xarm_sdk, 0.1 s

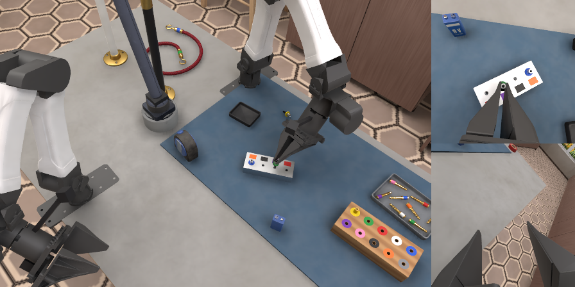R 282 -345 105, 79 39 -48, 61 -46 65, 75. L 343 113 59, -1 -58 -81, -100 3 -1, 8. Camera 616 -337 811, -44 39 -81, 66 75 0
right.set_servo_cartesian([281.7, -345.3, 105.3, 126.3, -36.7, 92.3])
right.set_gripper_position(850)
left.set_servo_cartesian([342.7, 112.5, 59.4, -179.6, -35.7, -92.1])
left.set_gripper_position(86)

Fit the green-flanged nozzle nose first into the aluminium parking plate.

left.set_servo_cartesian([343.1, 112.0, 57.0, -180.0, -35.8, -91.9])
left.set_gripper_position(33)
